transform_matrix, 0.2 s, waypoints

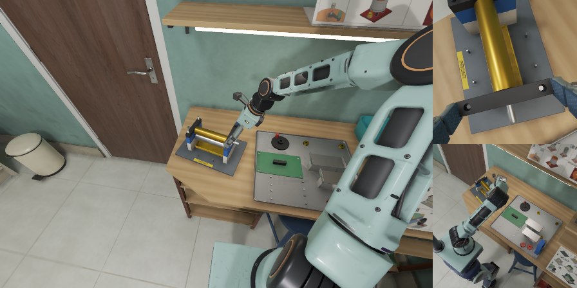R 539 153 158, 12 40 -91, 96 -28 0, 123. Base. Camera -4 146 737, 63 9 -77, 14 -99 0
matrix: 0.251 0.961 0.119 0.539 0.875 -0.278 0.398 0.153 0.415 0.004 -0.910 0.158; gripper: 0.123
base: 0.000 0.000 0.000

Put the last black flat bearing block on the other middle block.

matrix: 0.255 0.961 0.111 0.538 0.875 -0.278 0.396 0.153 0.412 -0.004 -0.911 0.157; gripper: 0.113
